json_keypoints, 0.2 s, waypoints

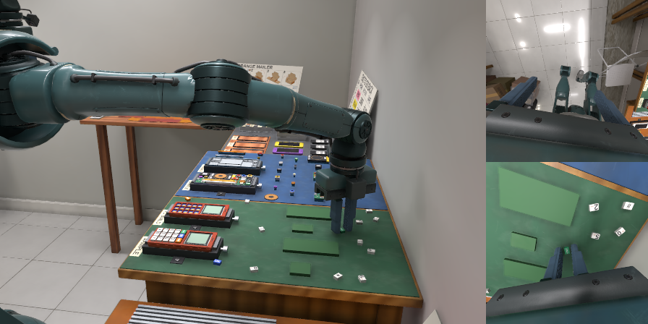R 411 -649 15, 0 0 -100, 75 -67 0, 18. L 313 162 269, 0 0 -100, 0 -100 0, 110. Base. Camera -349 -828 428, 83 44 -34, 47 -88 0
{"right": {"points": [410.9, -648.4, 135.0, 396.7, -636.3, 14.9, 424.9, -661.4, 15.0]}, "left": {"points": [313.3, 162.0, 389.3, 313.4, 96.9, 269.4, 313.2, 226.9, 269.2]}, "base": [0.0, 0.0, 0.000]}

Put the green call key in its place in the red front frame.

{"right": {"points": [410.8, -648.3, 135.2, 400.3, -639.5, 15.2, 421.0, -658.0, 15.3]}, "left": {"points": [313.4, 162.0, 389.2, 313.4, 96.9, 269.3, 313.2, 226.9, 269.1]}}
